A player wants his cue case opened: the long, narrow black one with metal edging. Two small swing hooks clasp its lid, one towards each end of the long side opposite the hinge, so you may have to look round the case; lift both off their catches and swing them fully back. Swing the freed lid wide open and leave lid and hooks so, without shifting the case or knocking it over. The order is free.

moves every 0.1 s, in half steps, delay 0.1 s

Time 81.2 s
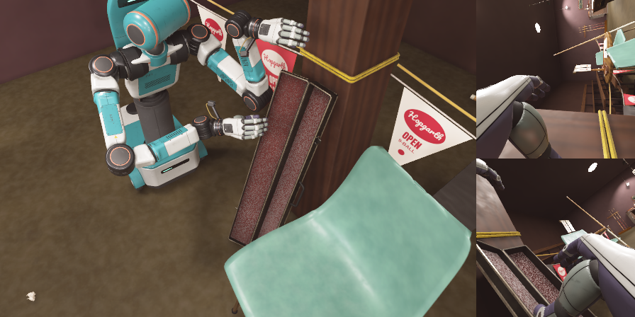C545 R517718520594506533531454417072t515504622i521591622m504591623r487591619l472590603e395731485 L546651527594532494487552584093t515525615i521382610m503381614r488380610l471385588e515723560

R552420461495496504500l500501500e534428481
R556420465495496504500e542428487
R560420473495496504500e548428493
R564422481495496504500e552428501
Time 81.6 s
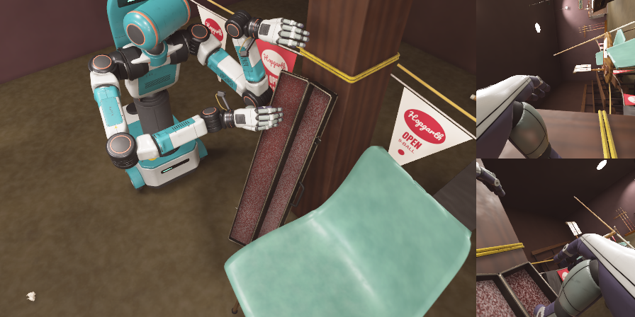C545 R530698510593510536536452420072t515504622i521591622m504591623r487591619l473591604e405711480 L546651527594532494487552584093t515525615i521382610m503381614r488380610l471385588e515723560

R568424489495498504500e556428509
R570428493495498504500e560430517
R575434496495496504500e562434527
R578438503495496504500e565428534
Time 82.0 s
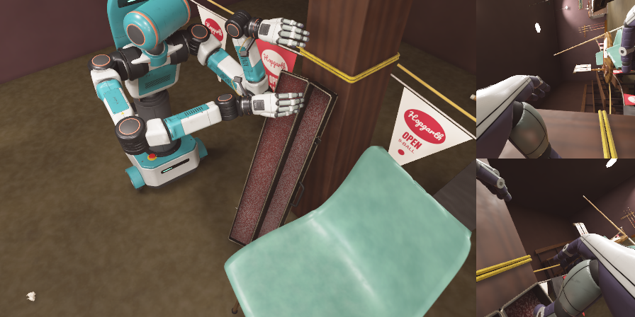C545 R546682508591514538540450423072t515504622i521591622m504591623r487591619l473591604e418695484 L546651527594532494487552584093t515525615i521382610m503381614r488380610l471385588e515723560

R574452511495498504500e563430540
R568468513496500502500e559448544
R557488518497500500500e550476543
R547506520e544502538
